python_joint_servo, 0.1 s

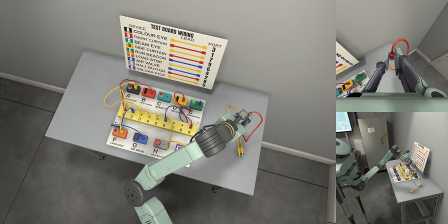R joints -59 91 44 99 95 83 -13, 813 55 1165, 72 -35 -60, -44 -90 0, 13. Torso joints 601. Base. Camera 437 179 2020, 31 15 -94, 42 -91 -1
arm.servo_j([-1.025, 1.595, 0.774, 1.723, 1.650, 1.450, -0.232])
arm.gripper.move(0.013)
torso.move(0.601)
base.move(0.000, 0.000, 0.000)

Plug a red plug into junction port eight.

arm.servo_j([-1.036, 1.632, 0.724, 1.705, 1.617, 1.459, -0.230])
arm.gripper.move(0.007)
